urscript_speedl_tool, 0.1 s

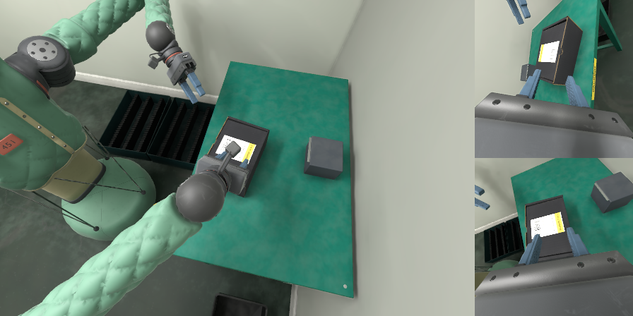R -2 529 274, 29 64 71, 93 0 -38, 50. L -124 546 516, 52 52 -68, -53 82 22, 50. Base. Camera 733, 1 88 47, 100 -1 0

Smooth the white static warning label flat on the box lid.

speedl(in_tool([0.000, 0.000, 0.000, 0.00, 0.00, 0.00]), a=5) # right
rq_move(138) # right
speedl(in_tool([0.000, 0.000, 0.000, 0.00, 0.00, 0.00]), a=5) # left
rq_move(139) # left
set_base([0.000, 0.000, 0.00])
